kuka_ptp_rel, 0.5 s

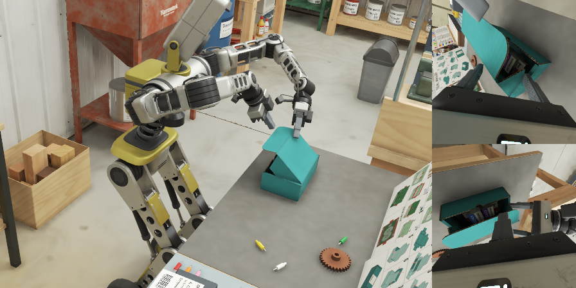R joints 124 17 -103 117 -94 55 99, 391 67 167, 43 38 -82, -19 92 33, 0. L joints 108 56 -113 105 -46 38 41, 475 111 115, 20 -74 -64, -15 62 -77, 87. Torso joints 345. Base. Camera 842 -1420 1020, -34 78 -53, 89 45 9

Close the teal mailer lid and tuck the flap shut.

R: PTP_REL {A1 -4.73, A2 -0.99, A3 -3.90, A4 -0.93, A5 -7.22, A6 -2.80, A7 1.99}
L: PTP_REL {A1 -0.04, A2 -0.01, A3 0.02, A4 -0.04, A5 0.03, A6 0.02, A7 -0.05}
L: GRIP(88.5)
